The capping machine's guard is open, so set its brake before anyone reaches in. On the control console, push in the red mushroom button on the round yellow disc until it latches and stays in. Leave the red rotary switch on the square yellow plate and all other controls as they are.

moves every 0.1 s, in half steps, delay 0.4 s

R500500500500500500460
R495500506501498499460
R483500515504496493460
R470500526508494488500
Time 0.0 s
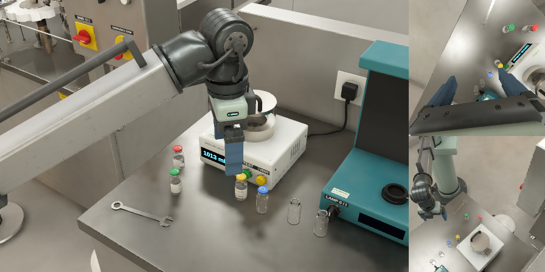C537 R501635410500600500484500599094e479586401

R457502537509492484500
R448500547512488481460
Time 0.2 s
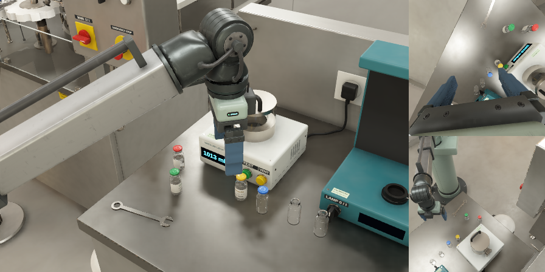C537 R501635410500600500484500599094e479586401

R437500559513486477460
R431500564516484474460
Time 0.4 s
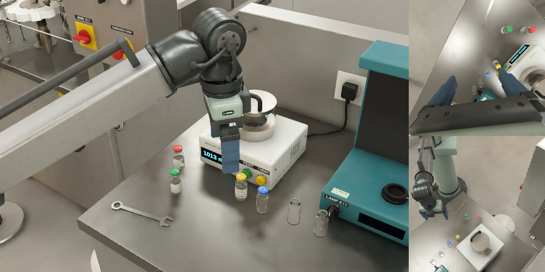C537 R498635413505600503482498598085e474586402

R430500566518484473460
R433498563518484473460
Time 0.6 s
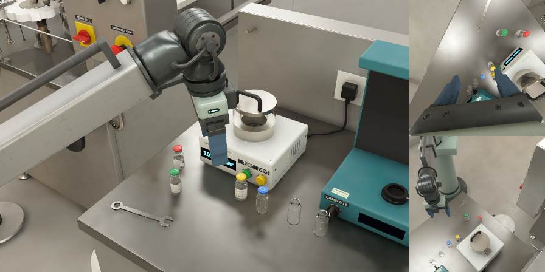C537 R493635418511599507477495597067e465587404

R429498567516484474460
R433498566518484475500
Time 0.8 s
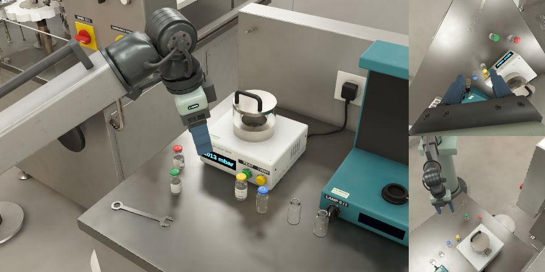C537 R485635425520597514471492595049e453588407

R433498566518484475500
R431498567516484474500
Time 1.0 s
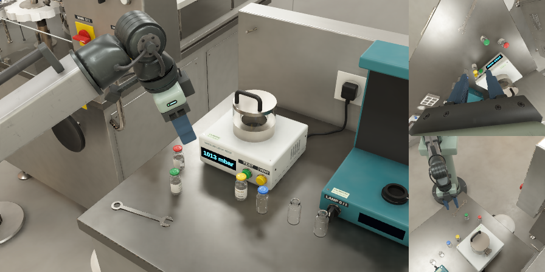C537 R480635430527594520466490594036e447589407

R433496569516486474500
R432496570518484473500
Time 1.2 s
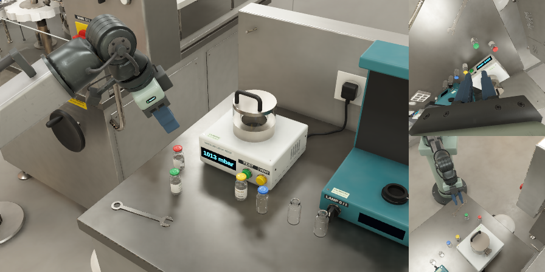C537 R472635437534590527460488591018e435591410

R433496569516484474500
R432496570516484474500
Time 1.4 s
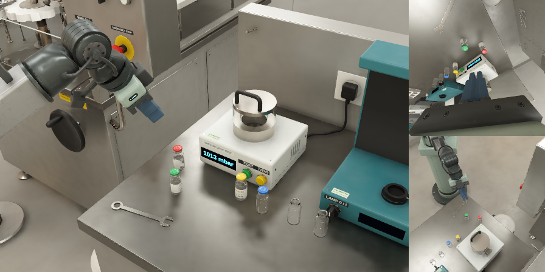C537 R465634444541585534453487587000e424594411

R434496570518484475500
R436496571518484475500
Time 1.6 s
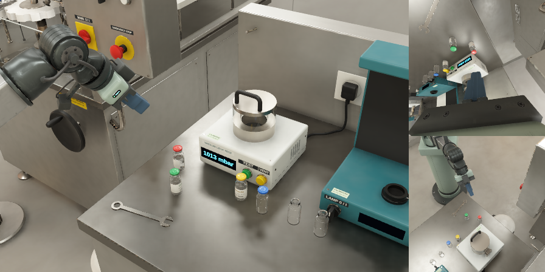C537 R457634452547578542447487584000e414597414

R436496574518484473500
R437494578518484473500
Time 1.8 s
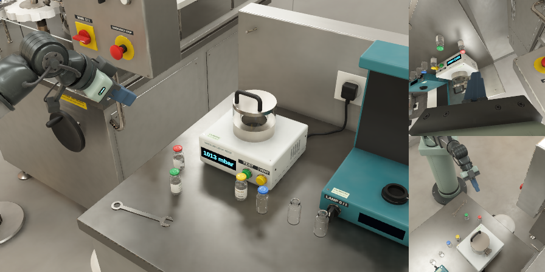C537 R448633461553568551440488579000e400603418

R439494580518484473500
R447494577515484475500
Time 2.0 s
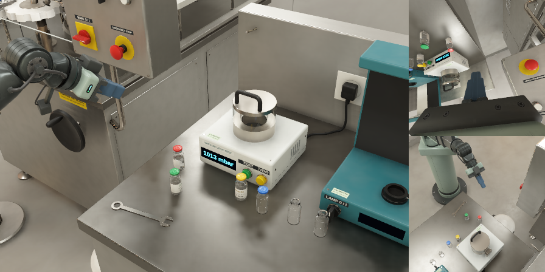C537 R441633469555560558434489574000e392607420

R456494571515486478500
R471496560512488484500
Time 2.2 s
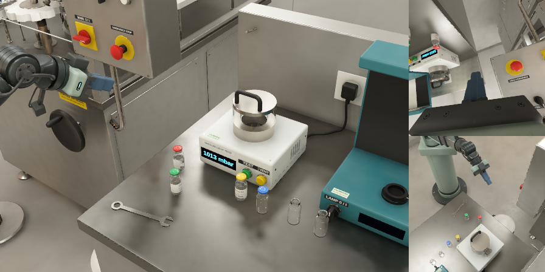C537 R436632475557552563430491571000e388609422

R480498553509490484500
R492498544507492487500
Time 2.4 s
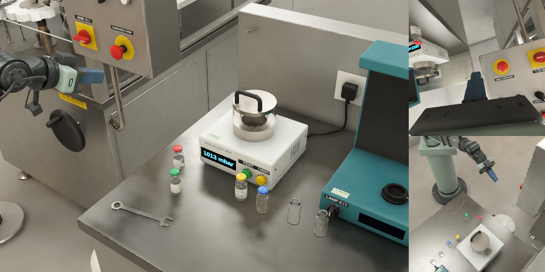C537 R430632484558543569425494566000e382614426

R498498534505494491500
R502498518504498496500
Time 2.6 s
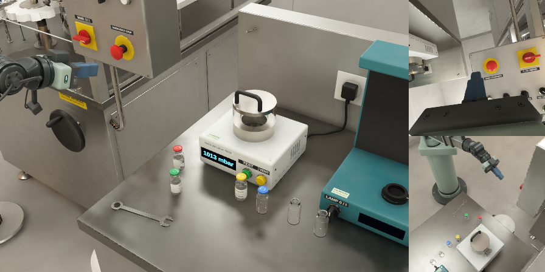C537 R425631493557533575421497562000e377619431

hold
R499500501
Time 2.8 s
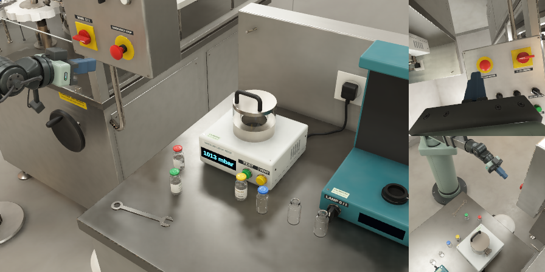C537 R424631498557528577419500559000e376621435

hold
hold
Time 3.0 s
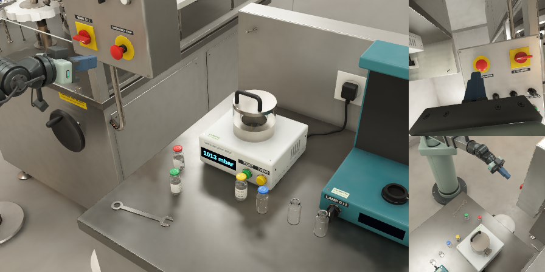C537 R424631500556527578419500558000e376622436

R503502508
R508508521
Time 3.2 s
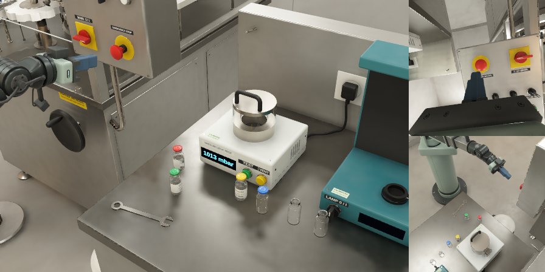C537 R424631500557526578419500559000e376622436

R515514536
R520516546
R520516549
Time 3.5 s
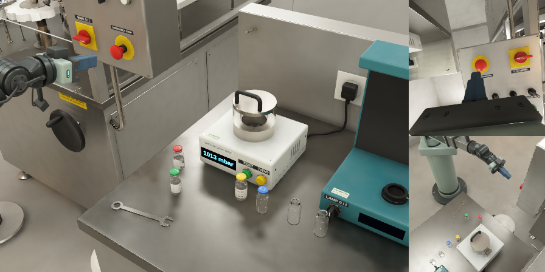C537 R424631501557526578419500559000e377622437

R518510542
R517504529
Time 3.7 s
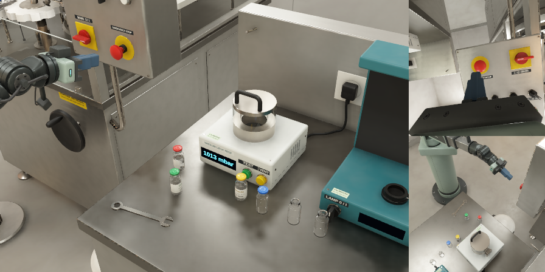C537 R426632504557526578419500559000e378623440

R512502522
R509502517
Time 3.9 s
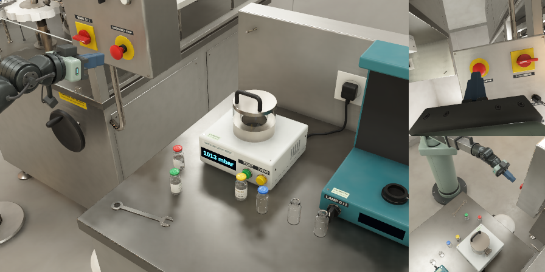C537 R428634510557526578419500559000e380625446

R510502515
R512500514
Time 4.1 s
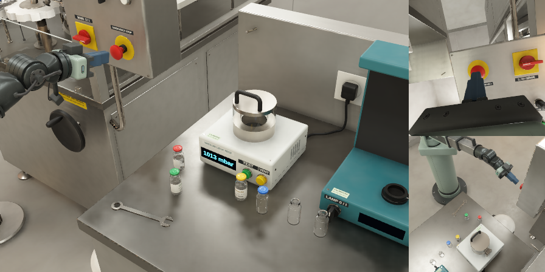C537 R430635513557526578419500559000e382625449

R509500514
R510500515
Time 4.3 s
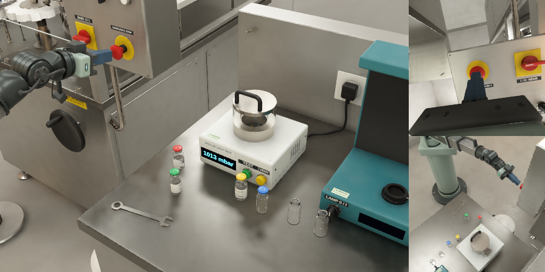C537 R431635515557526578419500559000e383625451

R512500517
R507500512
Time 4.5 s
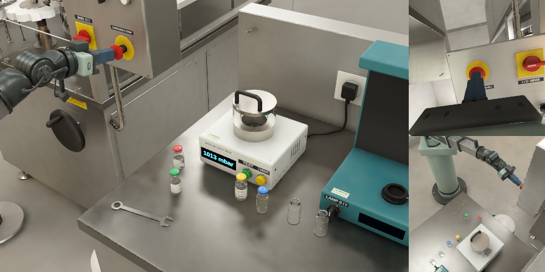C537 R432635516557526578419500559000e385625452

hold
hold
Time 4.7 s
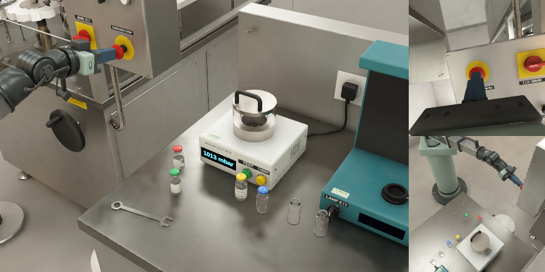C537 R433635518557526578419500559000e385625453

R497498497500498500540
R487496482500498500540
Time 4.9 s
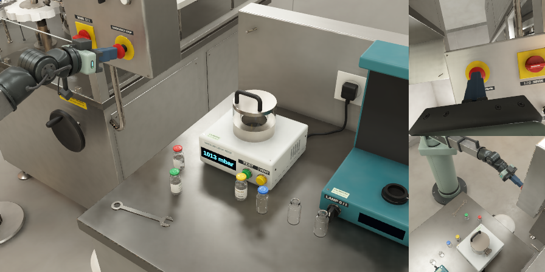C537 R433635518557526578419500559000e386625454

R470490459500500500540
R458484442500500500540
R454480435500500500540
R455478436500500500540
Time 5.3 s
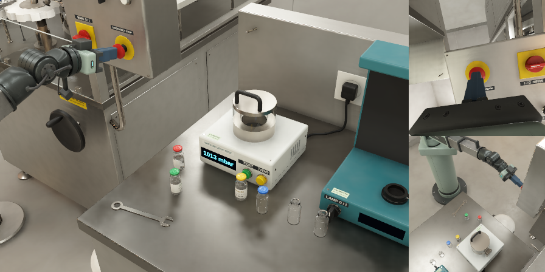C537 R433635518556526578419500558000e385625453

R460478443500500500540
R467480456500500500540
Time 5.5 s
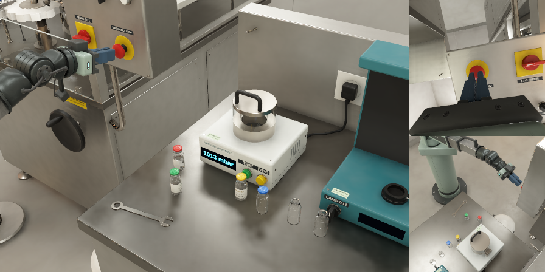C537 R430634514556526578419500558012e383624449

R476486467500500500540
R487492479500500500537
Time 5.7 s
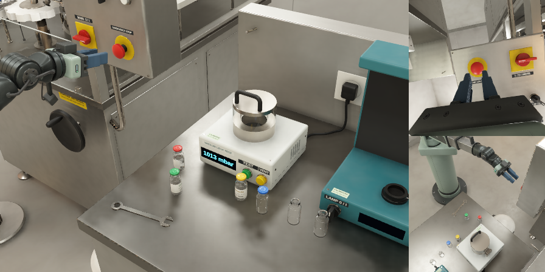C537 R424631505556526579419500558034e376622439

R494496489
R497498497
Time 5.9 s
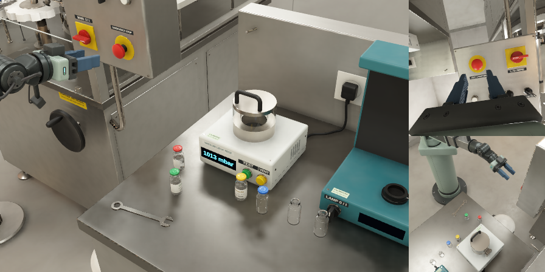C537 R421629501556526579419500558048e374621437

hold
hold
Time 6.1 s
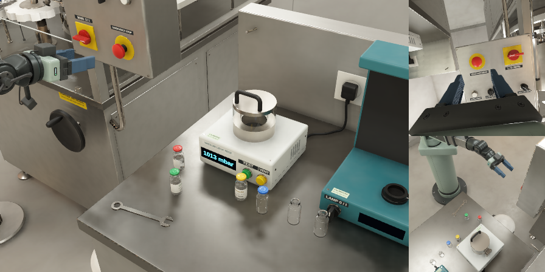C537 R418628497556526578419500558066e371620433

hold
hold
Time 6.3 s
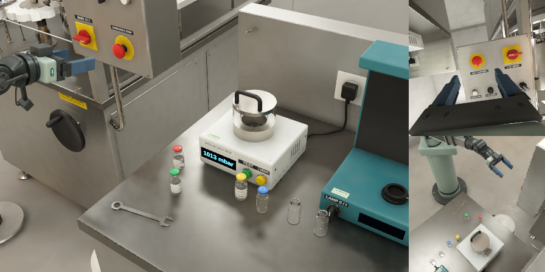C537 R417627495556526579419500558088e370619432

hold
hold
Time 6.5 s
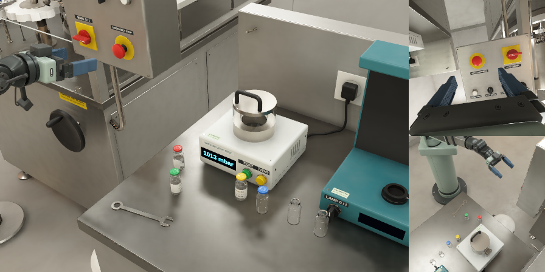C537 R417627495556526579419500558094e370619432

hold
hold
